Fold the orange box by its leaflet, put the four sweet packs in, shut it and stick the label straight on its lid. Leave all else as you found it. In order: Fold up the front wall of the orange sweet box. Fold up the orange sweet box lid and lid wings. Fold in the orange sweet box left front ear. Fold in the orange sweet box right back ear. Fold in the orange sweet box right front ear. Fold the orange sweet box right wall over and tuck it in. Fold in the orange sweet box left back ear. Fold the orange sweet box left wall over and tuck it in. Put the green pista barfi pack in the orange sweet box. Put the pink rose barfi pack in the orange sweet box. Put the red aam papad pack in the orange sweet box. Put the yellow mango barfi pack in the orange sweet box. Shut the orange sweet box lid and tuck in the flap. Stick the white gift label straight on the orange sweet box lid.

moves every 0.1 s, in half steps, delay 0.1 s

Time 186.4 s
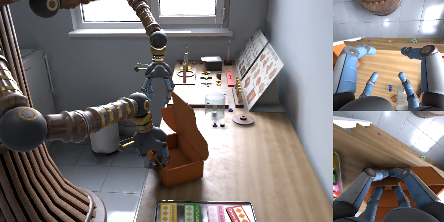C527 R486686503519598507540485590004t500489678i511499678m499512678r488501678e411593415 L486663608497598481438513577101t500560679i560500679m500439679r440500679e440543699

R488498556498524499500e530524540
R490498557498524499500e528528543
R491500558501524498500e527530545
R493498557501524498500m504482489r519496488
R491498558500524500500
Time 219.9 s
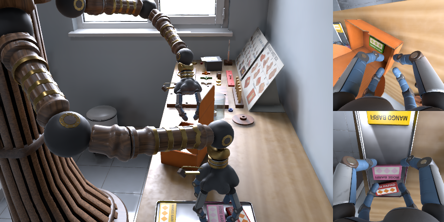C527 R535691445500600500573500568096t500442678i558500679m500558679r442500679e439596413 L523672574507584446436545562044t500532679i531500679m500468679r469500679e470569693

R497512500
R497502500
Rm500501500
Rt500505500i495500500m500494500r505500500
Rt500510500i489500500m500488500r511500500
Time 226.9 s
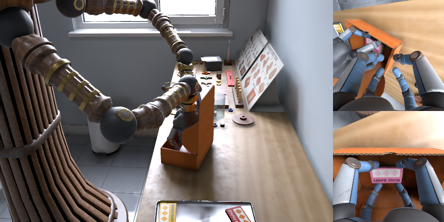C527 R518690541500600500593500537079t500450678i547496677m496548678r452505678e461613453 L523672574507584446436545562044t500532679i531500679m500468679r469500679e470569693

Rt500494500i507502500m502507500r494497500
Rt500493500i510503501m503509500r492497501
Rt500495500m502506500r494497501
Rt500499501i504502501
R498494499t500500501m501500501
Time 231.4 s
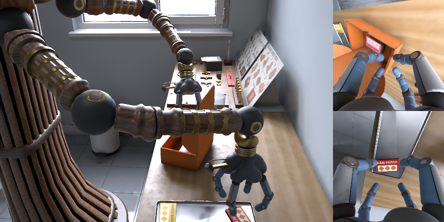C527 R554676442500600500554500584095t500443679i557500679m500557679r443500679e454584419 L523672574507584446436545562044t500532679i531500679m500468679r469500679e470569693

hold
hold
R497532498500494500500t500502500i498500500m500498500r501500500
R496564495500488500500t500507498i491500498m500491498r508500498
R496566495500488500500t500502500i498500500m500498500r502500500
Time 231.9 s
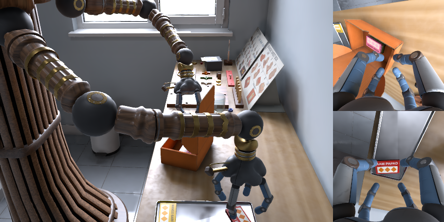C527 R554682442500600500551500586092t500444679i556500679m500556679r444500678e454586420 L523672574507584446436545562044t500532679i531500679m500468679r469500679e470569693

R495548496
R493524500500502497500
R486508502500506497500
R484504501500506500500
R486506499500504500500
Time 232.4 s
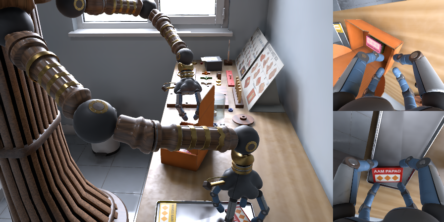C527 R552691441500600500551500586089t500445679i554500679m500554679r445501678e452592422 L523672574507584446436545562044t500532679i531500679m500468679r469500679e470569693

R486506499500506500500e500500500
R484508501r501499501
R488512499500504503500r501498501
R491514498500502503500m501500501
R493514500r502497501
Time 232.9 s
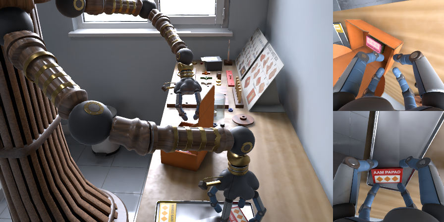C527 R551692441502600500554499584090t500445679i554500679m499555678r444502679e451592420 L523672574507584446436545562044t500532679i531500679m500468679r469500679e470569693

Rm502500501r502496501
hold
Rr501499500
hold
Rm500499500
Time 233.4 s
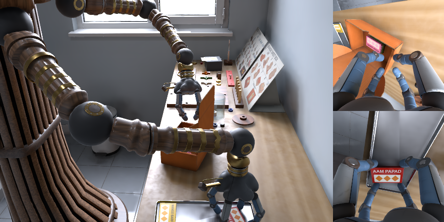C527 R550693441501600500554499584090t500445679i555500678m500555679r445500679e451593421 L523672574507584446436545562044t500532679i531500679m500468679r469500679e470569693

Rt500506500i495500501m500494500r507500500
Rt500511500i490500501m500488500r512500500
Rt500512500i488500500m500487500r513500500
Rt500503499i496500499m500496499r504500499
Rt500507497i490501496m501490496r512498496
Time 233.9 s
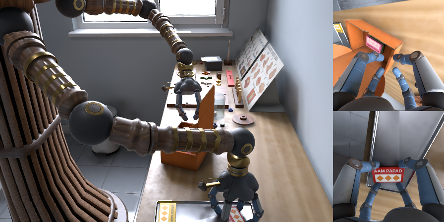C527 R550693441500600500554500584079t500451680i550499680m499550680r450501680e451593421 L523672574507584446436545562044t500532679i531500679m500468679r469500679e470569693

Rt500513494i483502493m501482492r520498492
R497500500t500515494i480502493m502479492r523498492
R496490502i482503494m504482494r521496493
R497480500t500512496i484505495r519493494
R498472499i487508496m506483495r517489495
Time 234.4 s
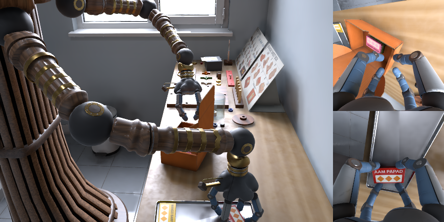C527 R550691441500600500554500584073t500454678i545496677m497546677r455506678e451592420 L523672574507584446436545562044t500532679i531500679m500468679r469500679e470569693

R497472500
R499472502i487510496m507483495r517487494
R499478502
Ri487512496r517486494
hold
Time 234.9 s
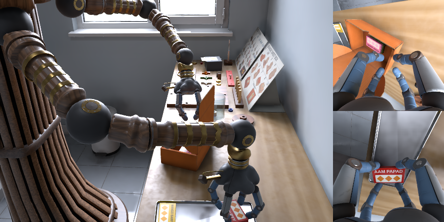C527 R550686441500600500554500584073t500453678i545496677m497546678r454504678e450590419 L523672574507584446436545562044t500532679i531500679m500468679r469500679e470569693

Ri487513496m509483494r517484494
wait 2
Ri487514495m510483494r517485493
R498496499
hold
Rm511483494
hold
Rm512483494
R494492501
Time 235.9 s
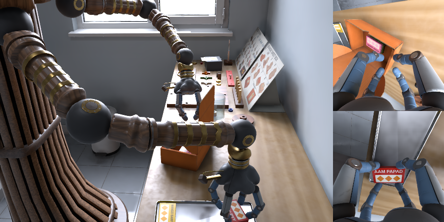C527 R550686441500600500554500584073t500453678i545497677m497546678r454504678e450590419 L523672574507584446436545562044t500532679i531500679m500468679r469500679e470569693

R484468508500502500500
R470446517500504500500m513483494e486476475
R443450533500510500500
R421466549500518500500
R410480558500522500500t499513496m514483494
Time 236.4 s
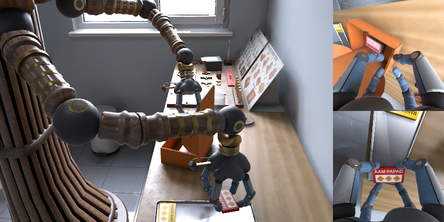C527 R541677446501600500559500581073t500453678i545497677m497546678r454504678e445587412 L523672574507584446436545562044t500532679i531500679m500468679r469500679e470569693

R410486560502522501500e458518479
R410490560502522504500e463514483
R410490560500524503500
R409490562500524503500
R407488561502522501500
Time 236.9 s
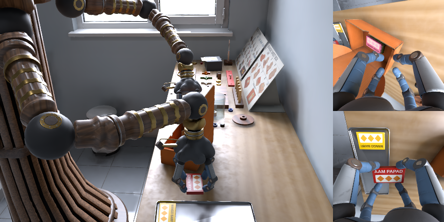C527 R514673465501600499577500564073t500453678i545497677m497546678r454504678e428593405 L523672574507584446436545562044t500532679i531500679m500468679r469500679e470569693

R407488561502522501500e468524496
R409490559500522503500e474526501
R409490559502522504500e476530505
R412490562500522503500e480532507
R422490574500522503500e498534519
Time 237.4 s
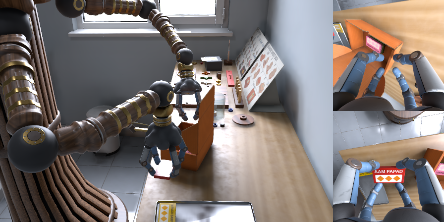C527 R490670481501600500588499547073t500453678i545497677m497546678r454504678e419601404 L523672574507584446436545562044t500532679i531500679m500468679r469500679e470569693

R441492583500518503500
R476494592500512503500
R510498600
R531498603
R538500600e587514574
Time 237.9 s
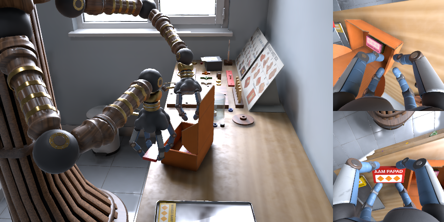C527 R486668507500600499593501538073t500453678i545497677m497546678r454504678e434609418 L523672574507584446436545562044t500532679i531500679m500468679r469500679e470569693

R539498599501500498500e583508576
R537498597t499513495e576506579
R541500595e572502581
R550504590e566498579
R568514570e556494572
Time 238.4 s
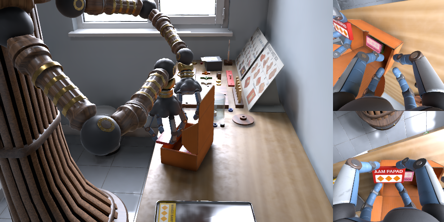C527 R497669531499600499593501538073t500453678i545497677m497546678r454504678e452610436 L523672574507584446436545562044t500532679i531500679m500468679r469500679e470569693

R581524548e546490559
R581536525e531492545
R571546508e519498534
R544552498e505508521
R519552494e493516510
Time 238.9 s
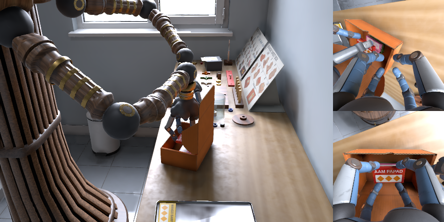C527 R518680541499600499593501538073t500453678i545497677m497546678r454504678e463609453 L523672574507584446436545562044t500532679i531500679m500468679r469500679e470569693

R505540494e492514504
R499524494
R497510498
hold
L498498499
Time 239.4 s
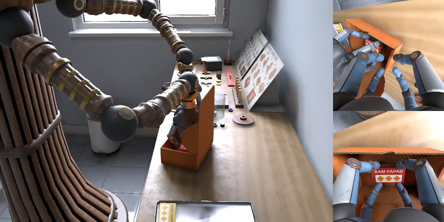C527 R518687541500600500593500538073t500453678i545497677m497546678r454504678e462612453 L523672574507584446436545562044t500532679i531500679m500468679r469500679e470569693

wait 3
R500498497 L497498498
R498498496
R498498496
L497498498
hold
hold
Rt499507498i493504498m504491497r508496497
Rt500501500i499500500m500499500r501500500
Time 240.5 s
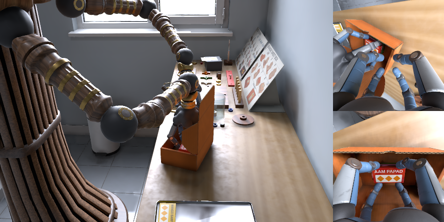C527 R518687541500600500593500538073t500453678i545497677m497546678r454504678e462612453 L523672574507584446436545562044t500532679i531500679m500468679r469500679e470569693

Rt500499500i501500500m500501500r499500500
Rt500498500i502501500m501501500r499498500
Rt500498500i502502500m501502500r498498500
Rt500498500i503502500m501503500r498498500
Rt500492500i509503500m502509500r492497500
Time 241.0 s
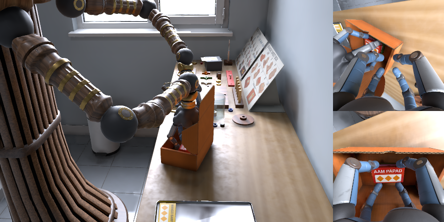C527 R518687541500600500593500538079t500450678i547495678m496548678r451505678e462612453 L523672574507584446436545562044t500532679i531500679m500468679r469500679e470569693

Rt500491500i510503501m503509500r491495500
Rt500495500i507503501m502506500r494496500
hold
R496482499m501500500
R493454500
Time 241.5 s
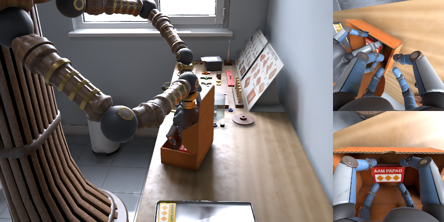C527 R518686541500600500593500538096t500442679i557500679m499557678r443500678e462611453 L523672574507584446436545562044t500532679i531500679m500468679r469500679e470569693

R477434498
R448432493e498488476
R428446484e485496464
R415462470e469506457
R421476449e456508445
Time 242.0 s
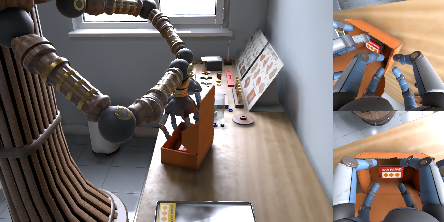C527 R509672539501600500593499538096t500442679i557500679m500557678r443500678e460609447 L523672574507584446436545562044t500532679i531500679m500468679r469500679e470569693

R435488427e446506435
R448494412e439502427
R456498405e435498427
R459500405e431494429
R459500405e428490432
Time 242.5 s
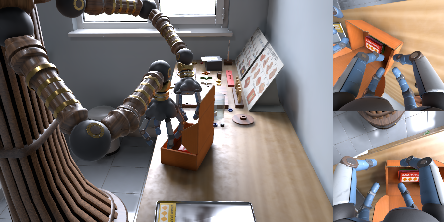C527 R492668520501600500593499538096t500442679i557500679m500557678r443500678e444611428 L523672574507584446436545562044t500532679i531500679m500468679r469500679e470569693

R459500405e426486432 L498498499
R462502404e423482436
R470502403499498502500e424476441
R484506401499492502500e431470446
R501510401499488502500e445464454
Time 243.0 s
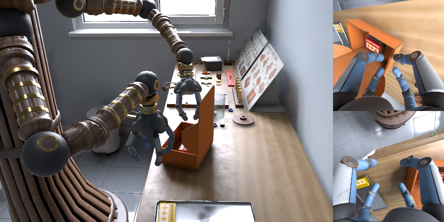C527 R482668494501600500592499538096t500442679i557500679m500557678r443500678e421607409 L523672574507584446436545562044t500532679i531500679m500468679r469500679e470569693

R519512404499484502500
R530514405499480502500
R534516408500478500500
R535514409498478499500
R536514412498478499500
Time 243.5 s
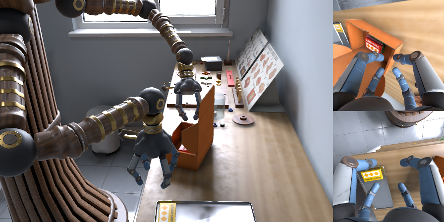C527 R488673464500600501583500555096t500442679i557500679m500557678r443500678e408595397 L523672574507584446436545562044t500532679i531500679m500468679r469500679e470569693

R532512419498480499500
R528510429498484499500e498476489 L497498500
R519506452498488499500e503482492
R507502480e504492498
R500498497
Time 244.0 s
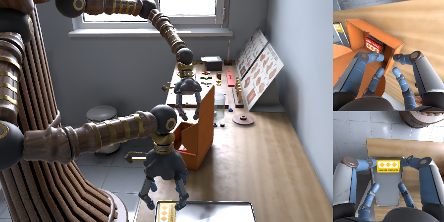C527 R496676446500600500573500568096t500442679i557500679m500557678r443500678e406590394 L523672574507584446436545562044t500532679i531500679m500468679r469500679e470569693

hold
hold
hold
hold
R499500504 L499498502
hold
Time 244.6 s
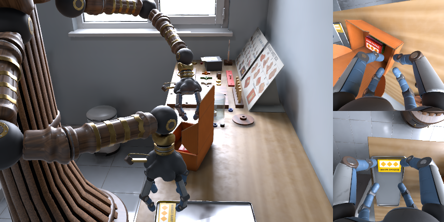C527 R496676446500600500574500568096t500442679i557500679m500557678r443500678e406590394 L523672574507584446436545562044t500532679i531500679m500468679r469500679e470569693

R498498503
L499500502
hold
R499504502
R498534503t500503500i495500500m500495500r504500500
R496562502t500501500i499500500m500499500r500500501
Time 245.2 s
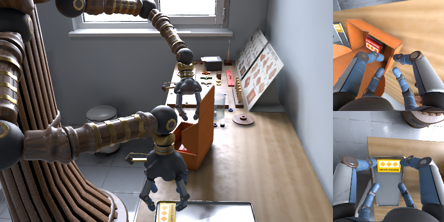C527 R496677446500600499574500568096t500442679i557500679m500557678r443500678e406590395 L523672574507584446436545562044t500532679i531500679m500468679r469500679e470569693

R496562502t500503499i495500499m500495499r505500499
R499546502t500499500i502500500m500502500r499500500
R503524502
R509508502501502498500m500503501
R510502500
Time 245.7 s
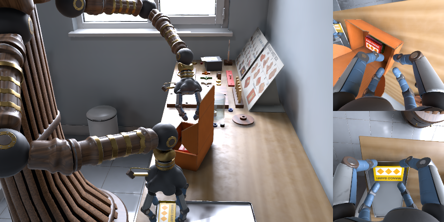C527 R496690447500600500574500568093t500444678i556500679m500556678r445500678e407598398 L523672574507584446436545562044t500532679i531500679m500468679r469500679e470569693

R510502500500500500500
R510504500
R508506499
R508506499
R510506500
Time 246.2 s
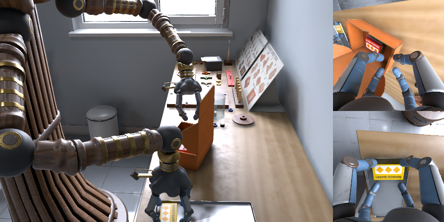C527 R499691447500600500574500567094t500443678i557499679m500557679r444500678e409598399 L523672574507584446436545562044t500532679i531500679m500468679r469500679e470569693

R507508500t500501501
R502506501
R499502502
hold
Rt500500499
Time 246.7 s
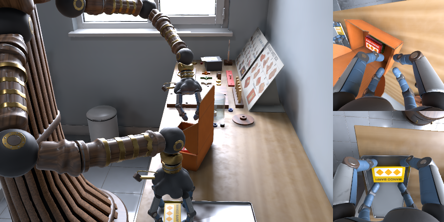C527 R501693446500600500574500567093t500444679i557500679m500557679r444500678e410599400 L523672574507584446436545562044t500532679i531500679m500468679r469500679e470569693

hold
Rt500501499
Rt500507500i494500500m500494500r505500500
Rt500511500i489500500m500488500r511500500
Rt500511500i488500500m500488500r511500500
Rt500499500i497500500m500497500r500499500
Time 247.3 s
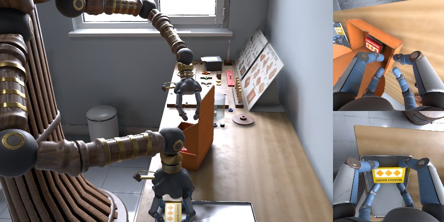C527 R501693447500600500574500567080t500451679i551500679m500551679r448501679e410599400 L523672574507584446436545562044t500532679i531500679m500468679r469500679e470569693

R497502500t500504498i494501497m501493497r508498497
Rt500510496i486502495m501485495r516498495
Rt500515495i481502493m501480493r521498493
Rm502482494
R497494500i484504495m504484495r519496494e508492499
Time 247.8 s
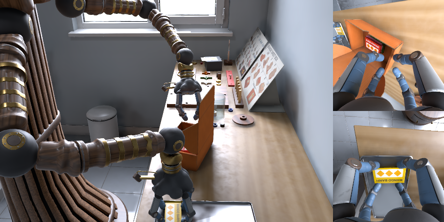C527 R501693446500600500574500567073t500453678i547497677m497546678r451503678e410599400 L523672574507584446436545562044t500532679i531500679m500468679r469500679e470569693

R497486500i486506496m505485495r518494495
R499478502m506485495r518492495
R499474502
R497472500
R498474499i485507495m506485495r517491494
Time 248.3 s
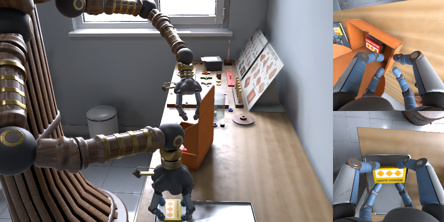C527 R500689447500600500574500567073t500453678i546497677m497546677r452503678e410597399 L523672574507584446436545562044t500532679i531500679m500468679r469500679e470569693

R500480500
Ri485508495m507485495r518489494
hold
hold
R487470510i485509496m508485495r518488494
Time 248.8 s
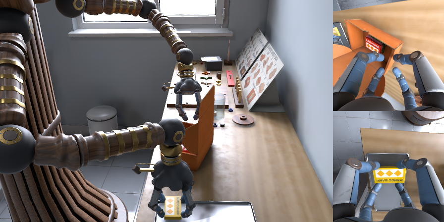C527 R501686446500600500574500567073t500453678i546497677m497546677r452503678e410595398 L523672574507584446436545562044t500532679i531500679m500468679r469500679e470569693

R475442524500504500500
R465444551500512500500e499490494
R457460578500518500500i485510495m509485495r518487494e509506504
R453472590500522500500
R454478593500522500500 L499498502
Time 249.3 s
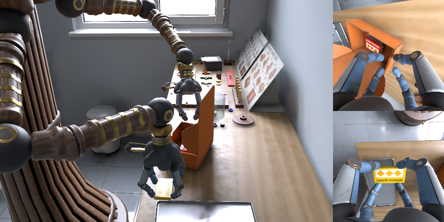C527 R491674462501600500582499557073t500453678i546498678m497546677r452502678e409595397 L523672574507584446436545562044t500532679i531500679m500468679r469500679e470569693

R455480594500522503500
R455480594500522503500
R464482595500520500500i485511495m511485495
R476486599500518500500e555534543
R499490602502512501500e574530555
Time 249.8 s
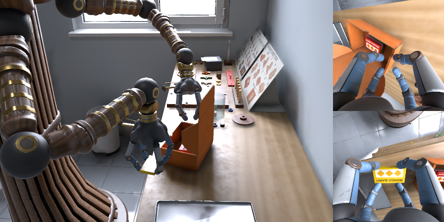C527 R482669486501600499591500541073t500453678i546498678m497546678r452502678e415603404 L523672574507584446436545562044t500532679i531500679m500468679r469500679e470569693

R519494602502506501500e585526563
R530498600e588522570
R537500597i485512495m512485495e585516573
R538498596e581512575
R538498596e576508579
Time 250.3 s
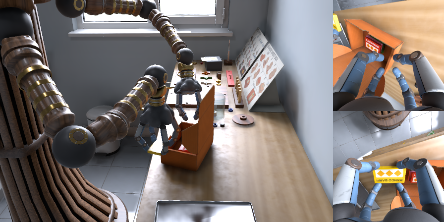C527 R490668516499600499593501537073t500453678i546498678m497546678r452502678e442610426 L523672574507584446436545562044t500532679i531500679m500468679r469500679e470569693

R540500594e570504580
R545502591e566500579
R560510577t499512496i485513494m513485494e560494574
R575518556e551490565
R582526531e539490549
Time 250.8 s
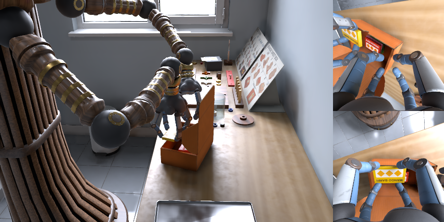C527 R503670538499600499593501537073t500453678i547498678m498546678r452502678e457610443 L523672575507584446436545562044t500532679i531500679m500468679r469500679e470569693

R578534513e525492536
R556540499e511500523
R528544493e499510512
R509538494e495512504
R502524494
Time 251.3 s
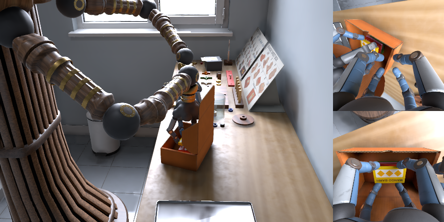C527 R518681542499600500593501537073t500453678i547498677m498546678r452502678e463610453 L523672574507584446436545562044t500532679i531500679m500468679r469500679e470569693

R499510494
hold
R500498497
hold
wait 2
R498498496 L497498498
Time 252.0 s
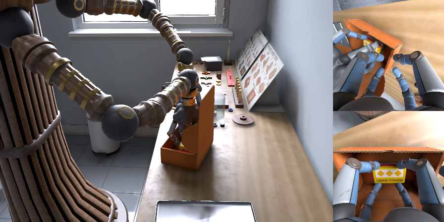C527 R519684541500600500593500537073t500453678i547498677m498546678r452502678e462611453 L523672575507584446436545562044t500532679i531500679m500468679r469500679e470569694

hold
L498498496
hold
L497498498
hold
Rt499506498i492504498m504492498r509496497
Rt500499500i499500500m500499500r501500500
